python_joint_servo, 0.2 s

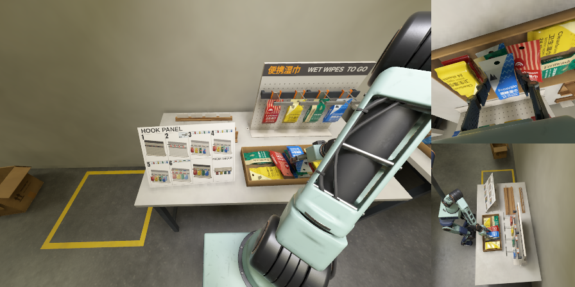R joints 37 33 -10 121 71 25 -113, 432 -294 90, 43 1 -90, -3 100 0, 69. Torso joints 322. Base. Camera -2 134 715, 66 -1 -75, -2 -100 0
arm.servo_j([0.654, 0.578, -0.183, 2.105, 1.245, 0.441, -1.971])
arm.gripper.move(0.069)
torso.move(0.322)
base.move(0.000, 0.000, 0.000)

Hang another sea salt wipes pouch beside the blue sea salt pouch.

arm.servo_j([0.633, 0.552, -0.205, 2.105, 1.201, 0.458, -1.920])
arm.gripper.move(0.068)
